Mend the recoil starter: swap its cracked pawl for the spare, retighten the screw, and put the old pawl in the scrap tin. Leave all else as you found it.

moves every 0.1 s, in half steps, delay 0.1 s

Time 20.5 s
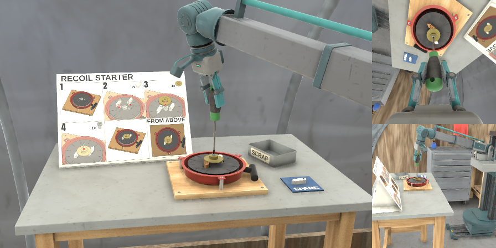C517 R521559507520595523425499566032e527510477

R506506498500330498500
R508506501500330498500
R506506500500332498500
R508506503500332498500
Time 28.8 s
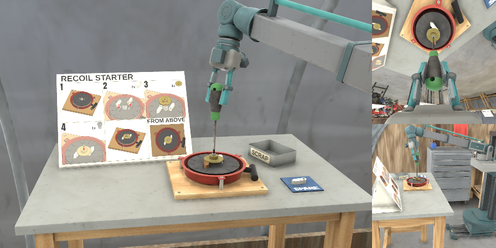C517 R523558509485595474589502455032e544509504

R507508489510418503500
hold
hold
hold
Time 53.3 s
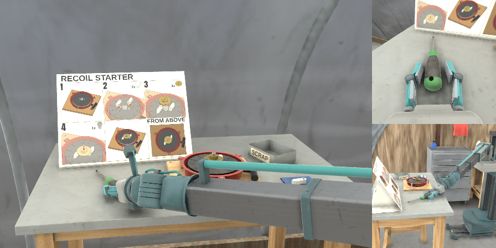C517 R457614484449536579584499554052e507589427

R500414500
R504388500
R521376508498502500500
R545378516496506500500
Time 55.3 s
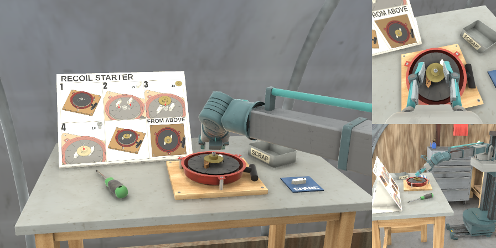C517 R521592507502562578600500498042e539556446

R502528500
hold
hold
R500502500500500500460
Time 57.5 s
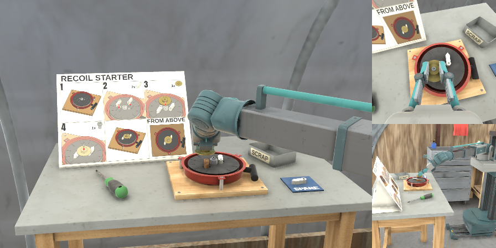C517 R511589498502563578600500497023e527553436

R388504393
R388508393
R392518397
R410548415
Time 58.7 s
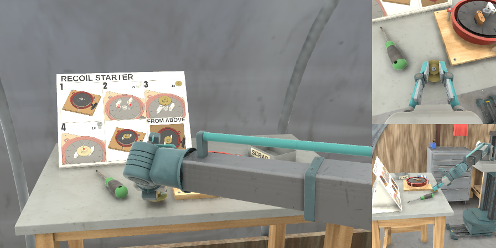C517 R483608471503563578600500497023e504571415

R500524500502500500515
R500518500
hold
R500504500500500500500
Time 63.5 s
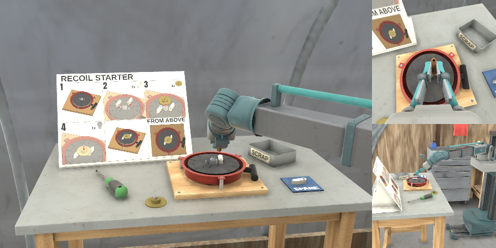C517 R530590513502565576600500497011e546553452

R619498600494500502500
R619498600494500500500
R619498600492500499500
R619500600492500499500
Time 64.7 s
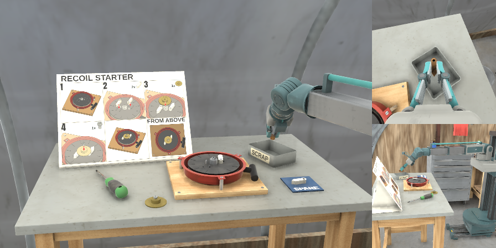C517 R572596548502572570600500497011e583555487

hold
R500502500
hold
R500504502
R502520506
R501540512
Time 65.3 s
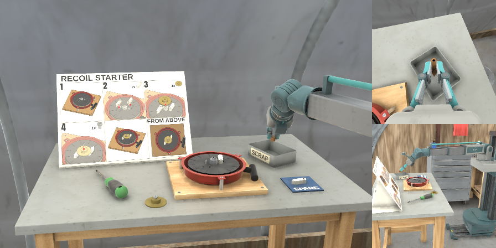C517 R572596548502572570600500497011e583555487

R501560514
R501570510
R502566506498500500500
R500556502498500500515
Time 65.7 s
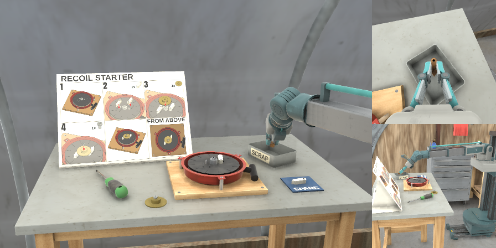C517 R572605550502572570600500497011e583564489

R500534500
R500520500
hold
hold
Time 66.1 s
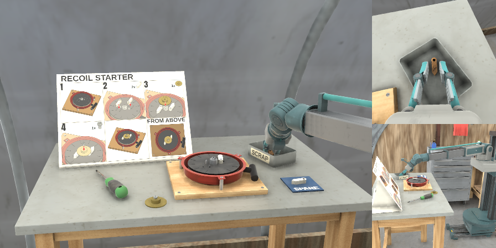C517 R572610550502572569600499497027e583568489

hold
hold
R500480500
R500456498
R500420494
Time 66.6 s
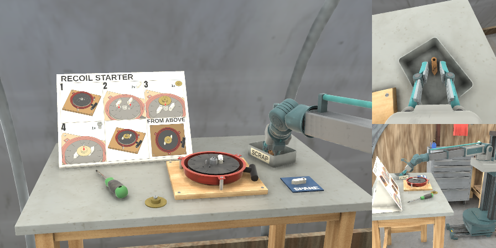C517 R573610550502572569600499497027e583568489

R501398486500504500500
R505404458504526498500
R510428427504552496508
R514458393508578495500
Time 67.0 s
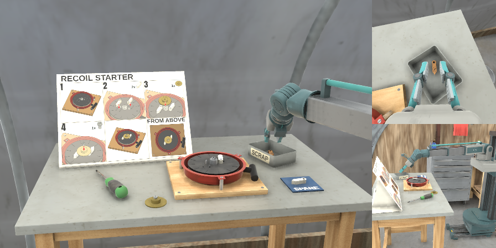C517 R573596547506572569600499492027e580554485

R518480371511594493512
R519490357511602493500
R522496351511606493500
R522498351511608491500
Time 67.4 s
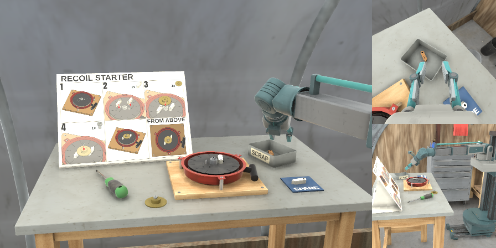C517 R576592529539569561585498448039e566554472

R521504355511608491507
R518520373509594491500
R512538393507576492500
R510552429504550494500
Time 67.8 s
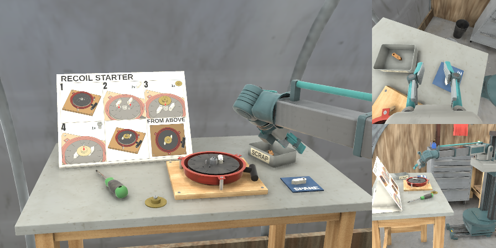C517 R578593510565565539552499415046e557556468

R505556458
R502544480
hold
hold
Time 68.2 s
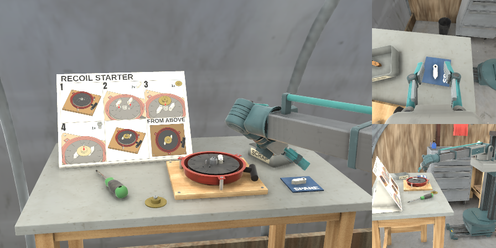C517 R580601500574562526533500406046e553565467

hold
hold
hold
R500516500498502502500
R500532500498504502484
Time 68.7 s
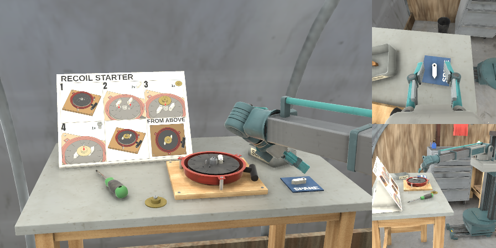C517 R579602500574562525532500405046e553565467

R500544500
R498548500
R498540500
R498532500
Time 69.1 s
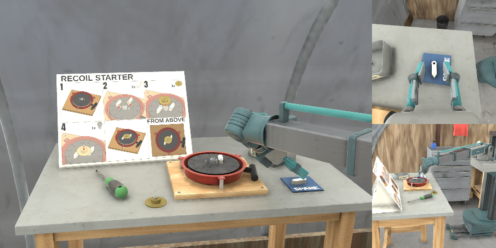C517 R579608500574563523531499405033e553571468

R500522500
R500512500
hold
R500500500500500500470
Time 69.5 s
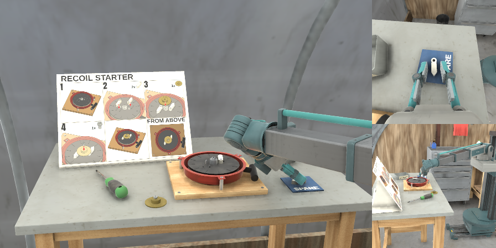C517 R579611500574563523531499405030e553573468

R500500500
hold
hold
hold
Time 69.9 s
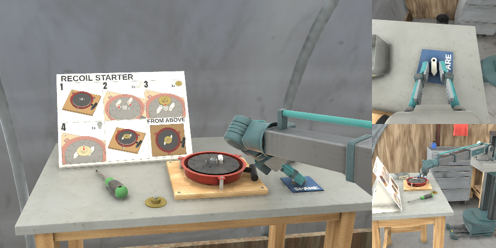C517 R579611500574563523531499405019e553573468

hold
hold
hold
hold
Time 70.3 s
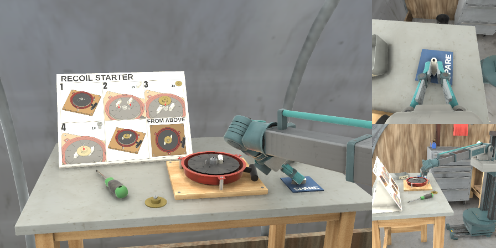C517 R579611500574563523531499405012e553573468

hold
R500478500
R500452500
R496412500
R486388499500496500500
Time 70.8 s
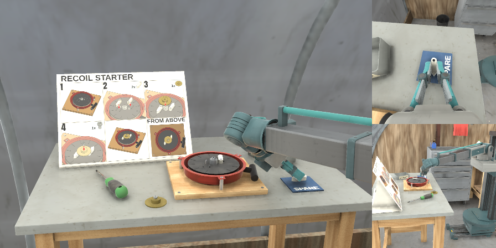C517 R579606500574563523531499405011e553568468

R456388501500478500500
R420410500500454500500
R384444501500432498500
R359470501502418498500
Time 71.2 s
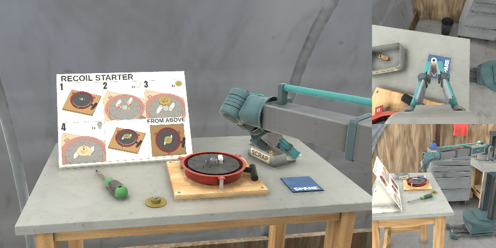C517 R570591500569563536547499412011e548555461

R345488502502412500500
R337498501502408500500
R335500503502406500500
R335500503502406500500
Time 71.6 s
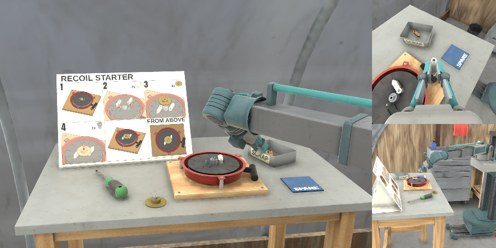C517 R549589501549563560578499437012e540554451

R341502504502408502500
R351504502502412502500
R380510501502428502500
R414520501500448502500
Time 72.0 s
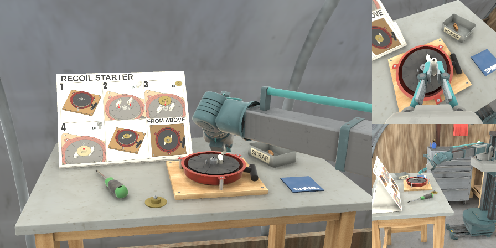C517 R523590501513562577599500484012e535554441

R448532502500470502500
R472542502
R486536501500494500500
R494522500
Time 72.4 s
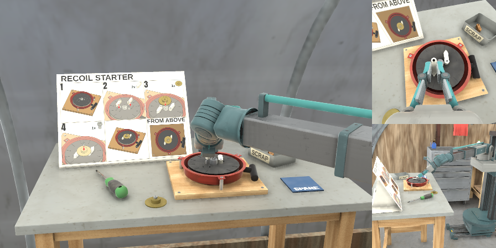C517 R517595501503562578600500497011e534559441

hold
hold
hold
R500506500
R500512498
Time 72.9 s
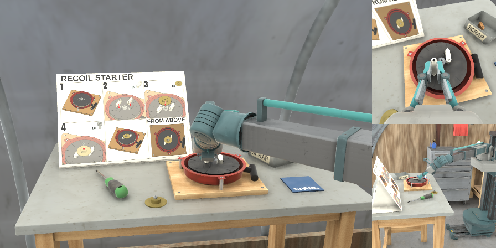C517 R516596501502562578600500497011e534560441

R500516498
R498518498
R498518500
R500518500
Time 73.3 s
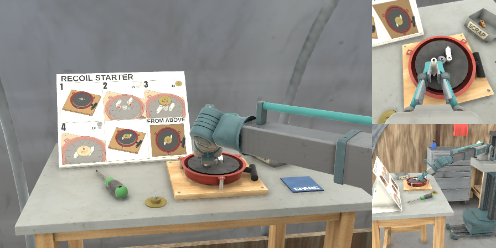C517 R516599501503562578600500497011e534562440

R500514500
hold
hold
R500504500500500500512
hold
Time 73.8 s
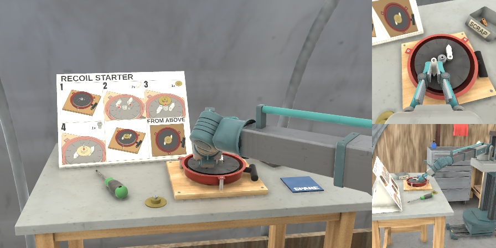C517 R516600501502562578600500497011e534564440

hold
hold
hold
hold
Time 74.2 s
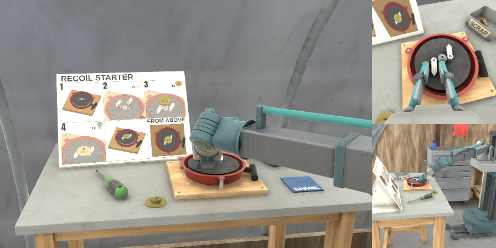C517 R516601501502562578600500497024e534564440

R500496500
R500480500
R496460498500500500505
R483438485
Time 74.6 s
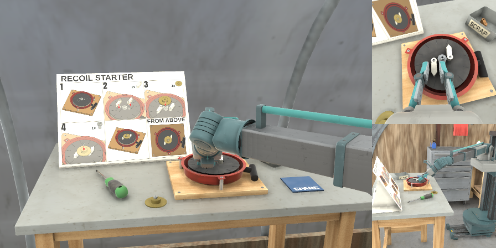C517 R516598501502562578600500497024e534562440

R463428465500500500515
R434444441
R414464423500500500511
R401486410
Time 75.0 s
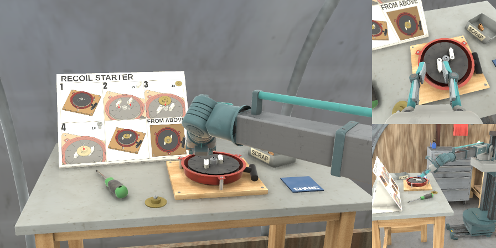C517 R510590496502562578600500497040e530555437

R395496405
R391502403
R393510405500500500514
R408538419
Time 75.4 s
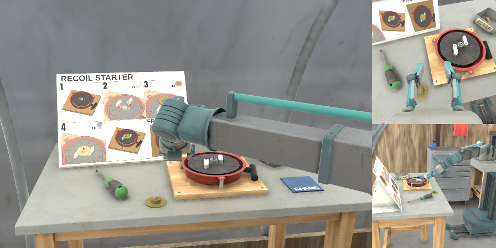C517 R495589481502562578600500497049e517554425

R429566434
R455580458
R476574478
R491550491
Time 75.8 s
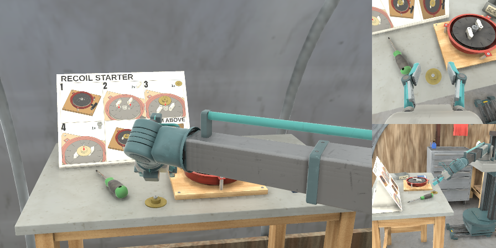C517 R484598471503562578600500497062e505560415

hold
hold
hold
hold
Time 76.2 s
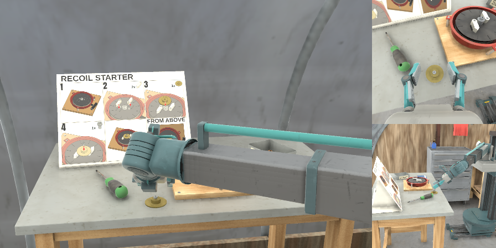C517 R483602471502562578600500497062e504566415

hold
R500516500498500500485
R500530502498500500480
R500544502
R500550502500500500500
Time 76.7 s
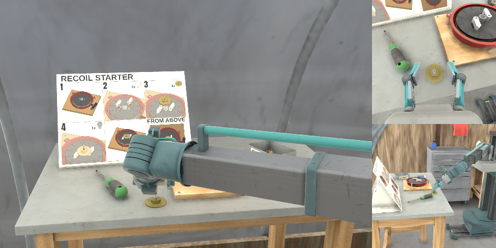C517 R483606471502563578600500497051e504568415

R500544500
R500536500
R500524500
hold
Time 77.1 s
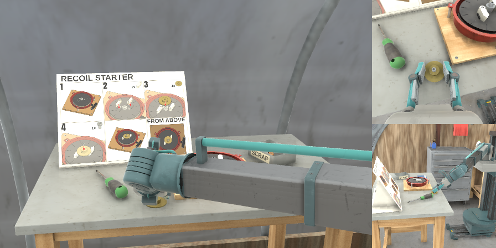C517 R483611471502562578600500497042e504573415

hold
R502502500500500500460
R500500500500500500460
R500500500500500500460
hold
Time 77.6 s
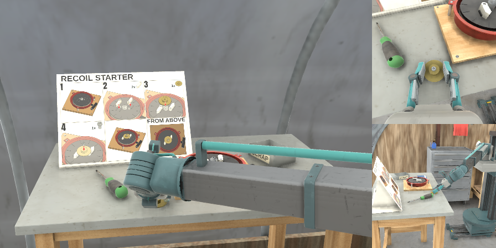C517 R483613471502562578600500497039e504574415

R500500500500500500464
hold
hold
hold
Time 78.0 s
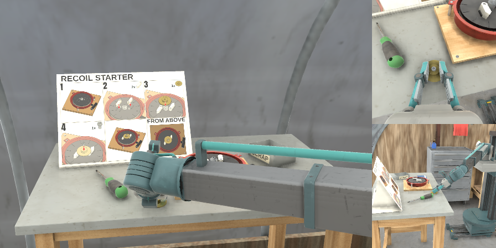C517 R483613471502562578600500497023e504574415

hold
hold
R500476500
R500450500
R502410500
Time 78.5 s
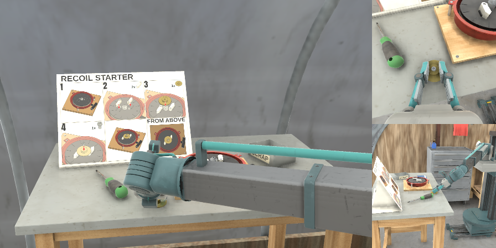C517 R483612471502562578600500497023e504574415

R508384505
R530380526
R556398553
R584432581
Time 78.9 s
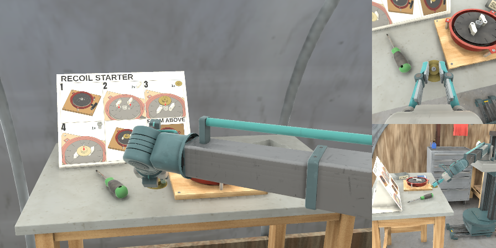C517 R485595473502563578600500497023e507557417

R601464596
R612486605
R616496607
R616498607
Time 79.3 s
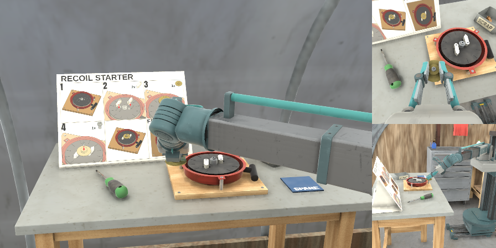C517 R498589485502563578600500497023e517554427

R610500605
R597504592
R578512574
R554524550
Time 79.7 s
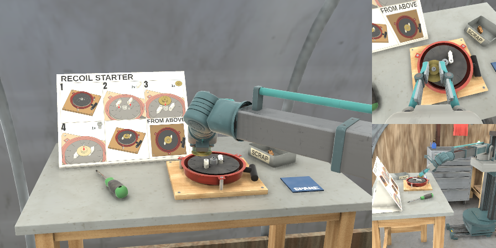C517 R516589503502563578600500497023e535554443

R534534529
R515530513
hold
hold
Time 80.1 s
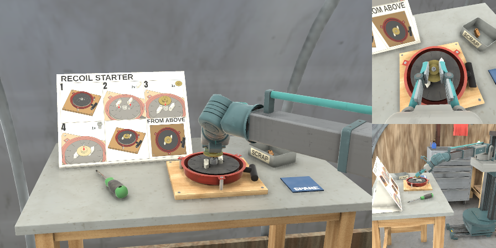C517 R522593507502562578600500497023e539557446

hold
hold
R502504502
R502508502
R502512502
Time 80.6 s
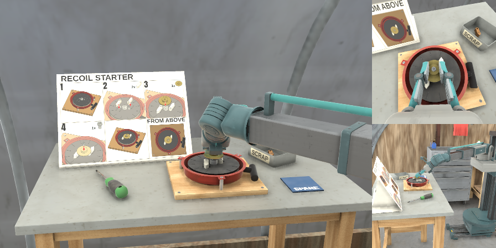C517 R522594508502562578600500497023e539558446

R502512500
R500514500
R500514500
R500512500
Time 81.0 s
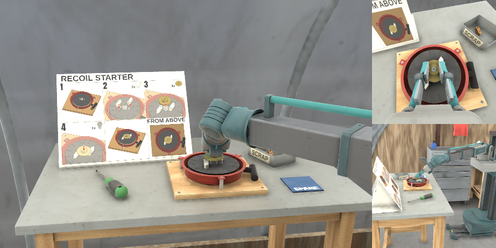C517 R522596508502562578600500497023e539560447

hold
hold
R500502500500500500515
hold
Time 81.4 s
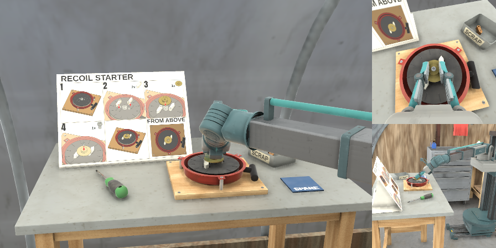C517 R522597508502562578600500497023e539561447

hold
R500502500
R500498500
R500482500
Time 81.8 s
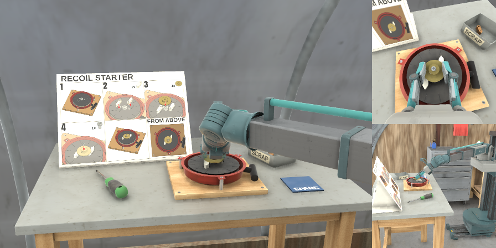C517 R522597508502562578600500497038e539561446

R494462498
R473446488504492502500
R444444477508484503506
R411460463512476503500
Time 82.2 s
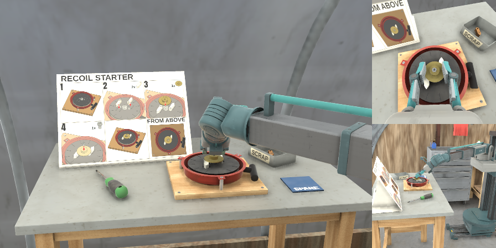C517 R520592507501562579600500499038e538556445

R385480455516468503500
R370498448518464505500
R364506445520462506507
R362508443520462506500
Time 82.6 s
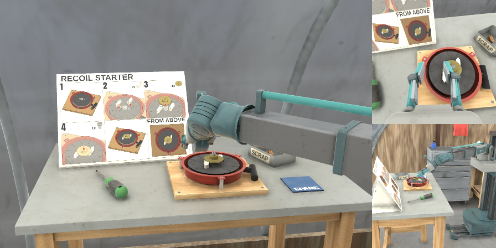C517 R504589500487555582599502514045e529558437

R360508441520462506500
R360510441518462505500
R362510441518460505500
R366510443518462505500
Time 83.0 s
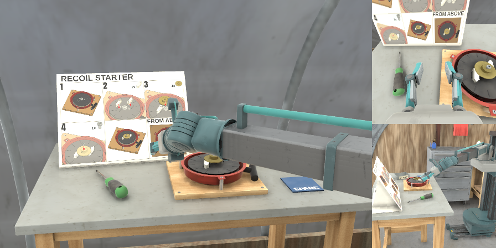C517 R482590492469547583594502534051e519563430

R372508446518462505509
R391508453516468505500
R415506463512474505500
R446504476
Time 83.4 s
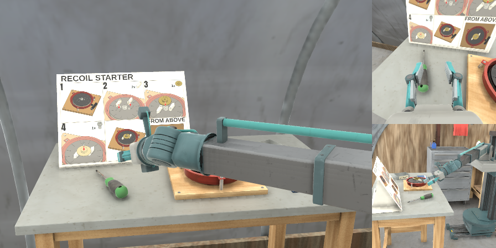C517 R464591484453538580586500551052e511568425

hold
hold
hold
hold
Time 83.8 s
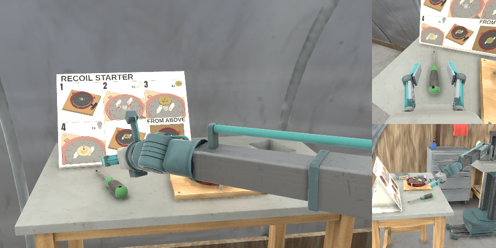C517 R459592481449536578584500555060e509569424

hold
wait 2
R498518504
R493538509
R489568515500502500500
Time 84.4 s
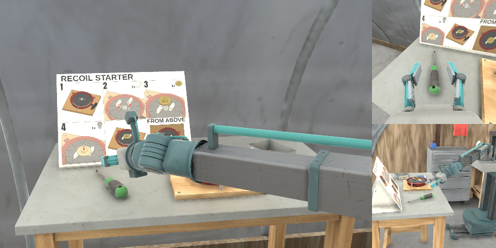C517 R458593482449536578584500555060e509571425

R485588517
R487592515
R491584509
R498568504
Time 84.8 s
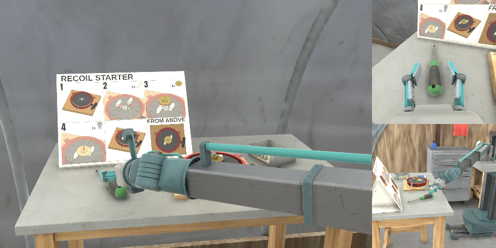C517 R456605484449536578584500554060e507579426

R500550502
R500532500
hold
hold
